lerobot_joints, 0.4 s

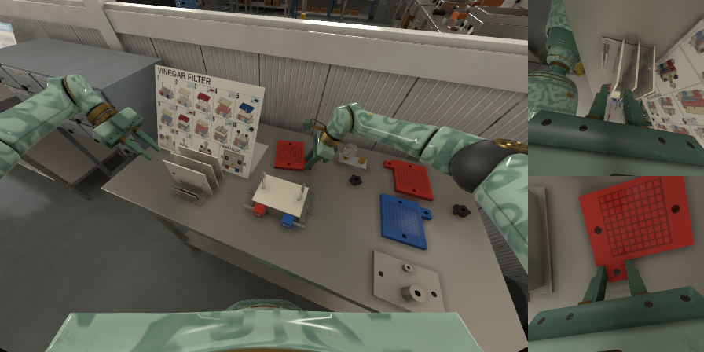R joints 82 32 -90 67 -104 74 -70, 588 -164 22, 6 35 -94, 99 -16 0, 31. L joints 81 49 -74 55 -101 125 -149, 518 330 144, -26 -66 -71, 93 -38 2, 26. Torso joints 332. Base. Head 0 52. Camera 142 0 511, 61 0 -79, 0 -100 0
{"right_j1.pos": 81.5, "right_j2.pos": 31.6, "right_j3.pos": -90.4, "right_j4.pos": 67.4, "right_j5.pos": -104.0, "right_j6.pos": 73.9, "right_j7.pos": -69.9, "right_grip.pos": 29, "left_j1.pos": 81.4, "left_j2.pos": 49.3, "left_j3.pos": -73.5, "left_j4.pos": 54.9, "left_j5.pos": -101.0, "left_j6.pos": 124.7, "left_j7.pos": -148.8, "left_grip.pos": 23, "t1.pos": 331.9, "forward.pos": 0.0, "left.pos": 0.0, "turn_left.pos": 0.0, "pan.pos": -0.1, "tilt.pos": 52.1}

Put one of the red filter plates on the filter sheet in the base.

{"right_j1.pos": 84.4, "right_j2.pos": 32.1, "right_j3.pos": -90.9, "right_j4.pos": 69.2, "right_j5.pos": -104.5, "right_j6.pos": 77.2, "right_j7.pos": -66.8, "right_grip.pos": 0, "left_j1.pos": 81.3, "left_j2.pos": 49.5, "left_j3.pos": -73.4, "left_j4.pos": 55.2, "left_j5.pos": -101.0, "left_j6.pos": 124.7, "left_j7.pos": -148.6, "left_grip.pos": 23, "t1.pos": 331.8, "forward.pos": 0.1, "left.pos": 0.0, "turn_left.pos": 0.0, "pan.pos": 0.0, "tilt.pos": 52.1}
